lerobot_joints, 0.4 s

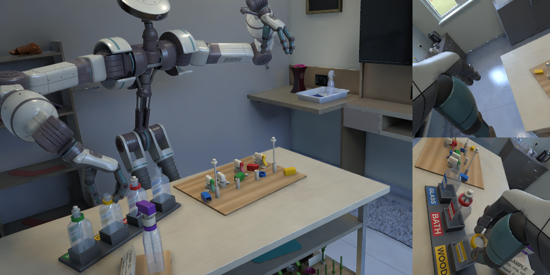R joints 107 80 -99 80 126 -64 -71, 636 -605 156, -2 -1 -100, 51 86 -2, 28, tips 21 32 154, 34 80 154, 9 80 154. L joints 78 71 -21 128 77 -102 44, 544 365 468, 0 0 -100, -100 0 0, 119, tips 21 14 152, 30 -130 154, 6 -130 154. Torso joints 508. Base. Camera 1637 -1059 656, -72 63 -31, 68 73 -9
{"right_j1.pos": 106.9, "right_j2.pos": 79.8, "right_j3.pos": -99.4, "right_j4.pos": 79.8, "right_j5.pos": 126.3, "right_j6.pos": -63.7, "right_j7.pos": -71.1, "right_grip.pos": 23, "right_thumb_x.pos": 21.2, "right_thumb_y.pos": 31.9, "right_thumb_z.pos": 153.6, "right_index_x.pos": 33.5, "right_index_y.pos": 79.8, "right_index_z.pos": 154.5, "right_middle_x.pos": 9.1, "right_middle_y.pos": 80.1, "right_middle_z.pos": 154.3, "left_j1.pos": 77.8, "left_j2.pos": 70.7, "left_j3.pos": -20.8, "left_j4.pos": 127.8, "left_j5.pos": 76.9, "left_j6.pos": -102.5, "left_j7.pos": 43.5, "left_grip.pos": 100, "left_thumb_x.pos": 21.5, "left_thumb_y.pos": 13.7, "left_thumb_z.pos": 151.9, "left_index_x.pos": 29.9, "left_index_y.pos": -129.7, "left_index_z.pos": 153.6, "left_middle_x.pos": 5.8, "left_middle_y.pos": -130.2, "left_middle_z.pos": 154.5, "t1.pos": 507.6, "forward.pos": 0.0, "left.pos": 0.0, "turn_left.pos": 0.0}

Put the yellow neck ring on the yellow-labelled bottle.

{"right_j1.pos": 107.0, "right_j2.pos": 79.7, "right_j3.pos": -99.2, "right_j4.pos": 79.7, "right_j5.pos": 126.4, "right_j6.pos": -64.2, "right_j7.pos": -71.5, "right_grip.pos": 27, "right_thumb_x.pos": 21.0, "right_thumb_y.pos": 29.8, "right_thumb_z.pos": 153.8, "right_index_x.pos": 33.6, "right_index_y.pos": 82.0, "right_index_z.pos": 154.6, "right_middle_x.pos": 9.1, "right_middle_y.pos": 82.3, "right_middle_z.pos": 154.4, "left_j1.pos": 77.8, "left_j2.pos": 70.6, "left_j3.pos": -20.8, "left_j4.pos": 127.8, "left_j5.pos": 76.9, "left_j6.pos": -102.5, "left_j7.pos": 43.5, "left_grip.pos": 100, "left_thumb_x.pos": 21.5, "left_thumb_y.pos": 13.7, "left_thumb_z.pos": 151.9, "left_index_x.pos": 29.9, "left_index_y.pos": -129.7, "left_index_z.pos": 153.6, "left_middle_x.pos": 5.8, "left_middle_y.pos": -130.2, "left_middle_z.pos": 154.5, "t1.pos": 507.6, "forward.pos": 0.0, "left.pos": 0.0, "turn_left.pos": 0.0}
